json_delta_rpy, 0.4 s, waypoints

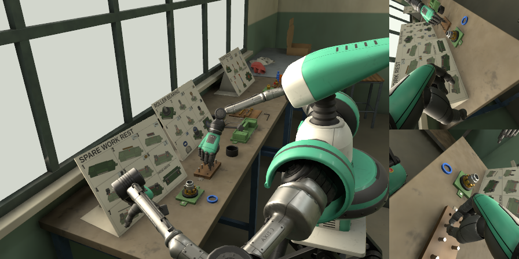R 474 -228 43, 13 -3 -99, -2 100 -4, 0, tips 15 37 125, 16 55 126, 6 43 69, -10 41 61, -21 41 55. L 496 283 148, 42 6 -91, -2 100 6, 39, tips 15 -10 125, 15 -83 126, 6 -44 74, -10 -40 66, -22 -39 59. Base. Camera -14 896 782, 40 -81 -42, -90 -43 -3

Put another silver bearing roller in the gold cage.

{"right": {"position": {"x": 0.2, "y": 0.0, "z": 9.7}, "thumb": {"thumb_x": 0.3, "thumb_y": 4.9, "thumb_z": -1.3}, "index": {"index_x": 0.8, "index_y": -5.8, "index_z": -1.2}, "middle": {"middle_x": 0.0, "middle_y": 0.0, "middle_z": -0.1}, "ring": {"ring_x": -0.1, "ring_y": 0.2, "ring_z": 0.4}, "little": {"little_x": 0.3, "little_y": 0.0, "little_z": 0.0}}, "left": {"position": {"x": -0.1, "y": -0.1, "z": 0.0}, "thumb": {"thumb_x": 0.0, "thumb_y": -0.1, "thumb_z": 0.0}, "index": {"index_x": 0.0, "index_y": -0.7, "index_z": -0.1}, "middle": {"middle_x": 0.0, "middle_y": 0.0, "middle_z": 0.1}, "ring": {"ring_x": -0.1, "ring_y": 0.4, "ring_z": -0.7}, "little": {"little_x": 0.6, "little_y": -0.1, "little_z": -0.6}}, "base": {"forward": 0.2, "left": 0.2, "turn_left": 0.0}}
